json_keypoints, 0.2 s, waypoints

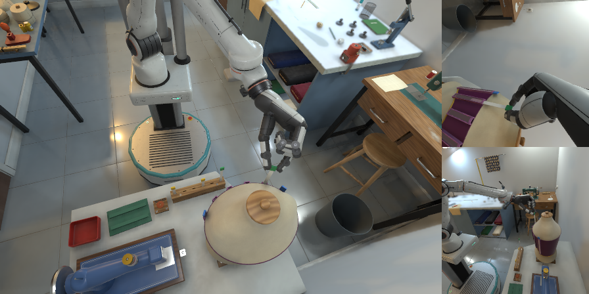R 722 367 386, 78 -30 -55, 34 94 -2, 1, tips 30 52 178, 31 86 178, 9 62 106, -14 57 94, -30 54 89. Camera 949 143 881, -52 15 -84, 17 98 7
{"arm": {"points": [628.3, 403.0, 452.1, 718.2, 357.6, 386.1, 725.5, 377.4, 385.7], "thumb": [29.9, 51.5, 177.9], "index": [31.2, 85.9, 178.2], "middle": [8.6, 61.8, 105.9], "ring": [-13.9, 56.7, 94.5], "little": [-30.2, 54.0, 89.1]}}

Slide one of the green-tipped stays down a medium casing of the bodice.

{"arm": {"points": [631.3, 401.1, 420.8, 721.5, 356.3, 354.8, 728.4, 375.0, 354.4], "thumb": [30.5, 56.1, 176.7], "index": [30.6, 81.3, 176.5], "middle": [8.6, 61.6, 106.0], "ring": [-13.8, 56.7, 94.8], "little": [-29.8, 54.0, 89.2]}}
